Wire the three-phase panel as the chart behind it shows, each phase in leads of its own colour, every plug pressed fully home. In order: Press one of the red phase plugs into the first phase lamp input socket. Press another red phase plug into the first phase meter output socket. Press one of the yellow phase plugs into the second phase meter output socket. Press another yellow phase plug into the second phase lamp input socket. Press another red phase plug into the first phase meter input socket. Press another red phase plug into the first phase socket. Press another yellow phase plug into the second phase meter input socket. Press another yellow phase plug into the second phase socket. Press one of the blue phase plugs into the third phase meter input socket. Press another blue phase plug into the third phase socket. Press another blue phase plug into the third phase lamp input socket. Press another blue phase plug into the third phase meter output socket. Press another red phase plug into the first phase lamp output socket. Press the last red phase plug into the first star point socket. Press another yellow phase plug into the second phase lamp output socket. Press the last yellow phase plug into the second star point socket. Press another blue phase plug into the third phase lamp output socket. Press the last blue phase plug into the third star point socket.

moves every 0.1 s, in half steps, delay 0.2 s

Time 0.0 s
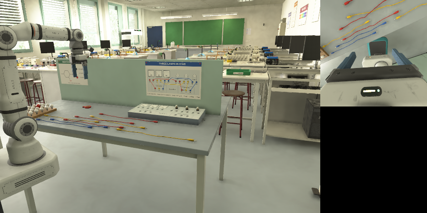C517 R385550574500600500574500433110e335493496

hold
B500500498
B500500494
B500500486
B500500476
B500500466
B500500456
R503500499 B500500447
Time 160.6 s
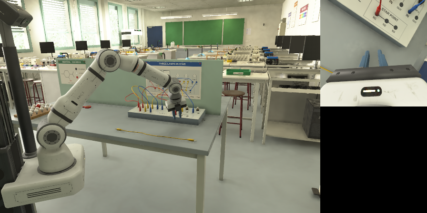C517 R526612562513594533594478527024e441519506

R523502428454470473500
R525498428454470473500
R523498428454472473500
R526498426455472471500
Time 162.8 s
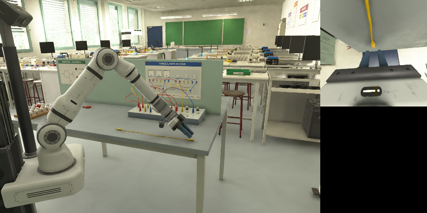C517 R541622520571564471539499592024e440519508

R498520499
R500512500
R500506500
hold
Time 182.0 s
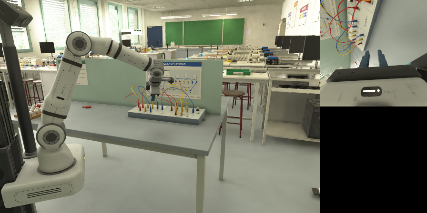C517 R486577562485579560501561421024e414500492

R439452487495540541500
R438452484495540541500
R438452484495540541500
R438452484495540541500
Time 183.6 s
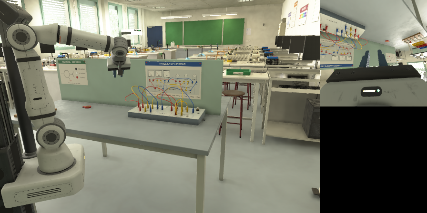C517 R444545552479567571404500471024e372494473

R500498500
R502488501e500488500
R500474500e502474501
R500462500e500460500
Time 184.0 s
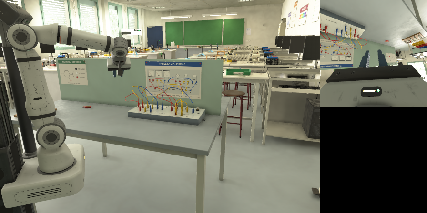C517 R444544552479567571404500472024e372493473

R500452500e500456500
R500444500e500454500
R500446500e500454500
R500452500e500454500
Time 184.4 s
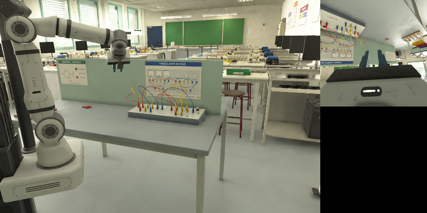C517 R444535552479567571404500471024e372485473

R500454500e500454500
R500456500e500454500
R500456500e500454500
R500454500e500454500
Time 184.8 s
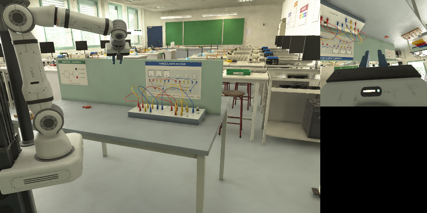C517 R444525552479567571404500471024e372475473

R500454500e500454500
R500454500e500454500
R500454500e500454500
R500454500e500454500
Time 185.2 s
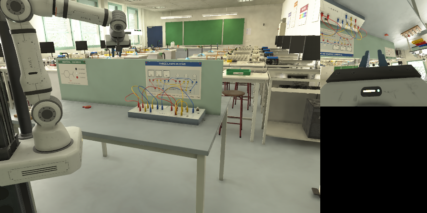C517 R444516552479567571404500471024e372466473

R500458500e500454500
R500466500e502454501
R500478500e502466501
hold
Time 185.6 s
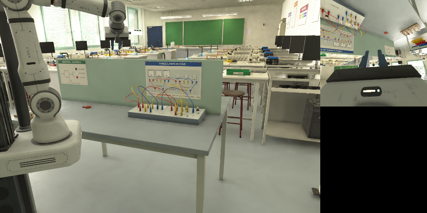C517 R444507552479567571404500471024e372457473

hold
hold
hold
hold
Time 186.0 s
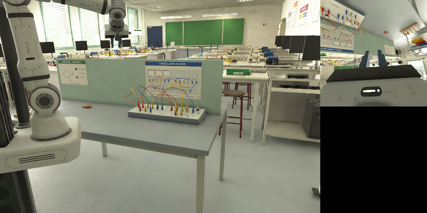C517 R444506552479567571404500471024e372455473

B500500499
B500500494
B501500485
B502500472
R503500499 B503500459
B503500446
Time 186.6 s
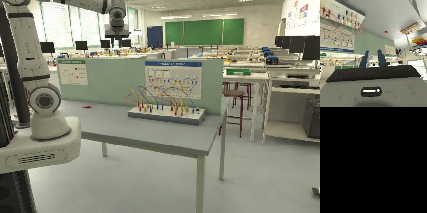C517 R446506550480567572404500473024e372455473

B504500433
R499498497 B505500421
B505499410
R503500499 B505500401
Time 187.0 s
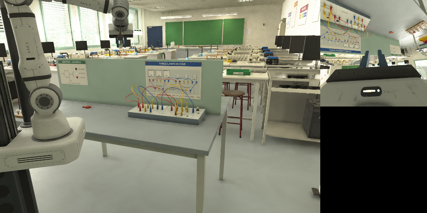C517 R456506541488567573401500484024e374455473

R499500502500502500500 B506499391
R501500498 B508498385
B506501382
B505501378
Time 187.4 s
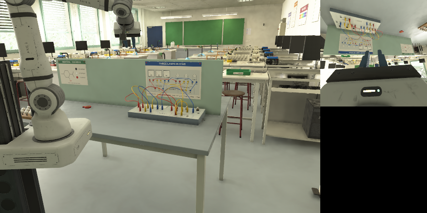C517 R471506521504567574400500505024e376455471

B507497380
B508496379
B505500382
B505499383
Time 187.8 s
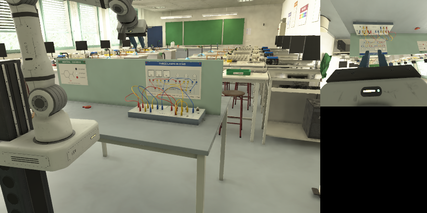C517 R483506493522567571404500530024e379455470

B509492399
B507494405
B504498413
B505494424
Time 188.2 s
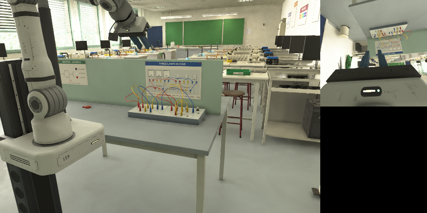C517 R488507464539567564415499553024e381455469

B505491435
R501502484 B502493441
B502493446
B503490460
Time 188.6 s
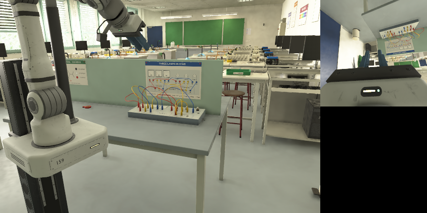C517 R487506448548567557424500565024e382455468

B502490471
R501500498500498500500 B502491481
B505491489
B510491496
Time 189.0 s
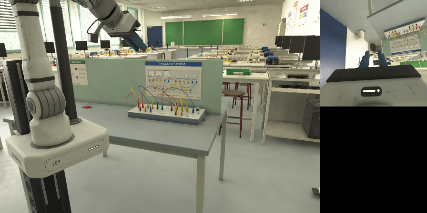C517 R485506443552567553428500570024e382455467

R502502492 B516491504
B522492512
B527492522
B532493530
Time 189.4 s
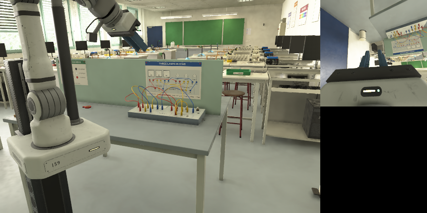C517 R488506437553567552430500571024e385455463

B537494537
B541495544
R502500501 B545497551
B549498556
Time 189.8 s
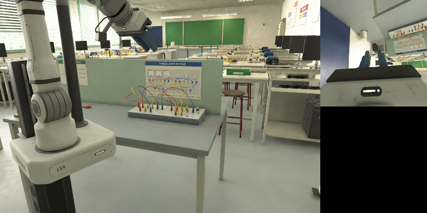C517 R498506429552567553429500570024e394455454

B553499559
B556500560
B558502561
B559503559
